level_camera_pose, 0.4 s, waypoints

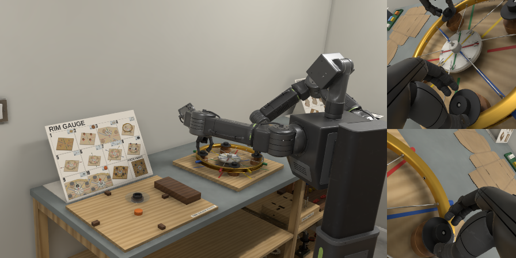R 349 703 1871, -2 100 -5, 40 6 91, 34, tips 13 16 104, 20 63 106, 6 63 105, -8 34 56, -18 33 50. L 92 702 1853, -6 100 -2, -91 -6 -40, 36, tips 13 -16 104, 20 -64 106, 5 -65 105, -8 -34 55, -18 -33 50. Base. Camera 787, 2 31 95, 100 -7 0
R587676718498600495540506591034t500500500i500500500m500500500r500500500l500500500 L523676713494600498409494460036t500500500i500500500m500500500r500500500l500500500 B500500500

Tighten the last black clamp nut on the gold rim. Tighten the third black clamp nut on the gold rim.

R587676718502600494471506595034m499499501r500500499 L523676713498600494459494409035m500502500l501500499
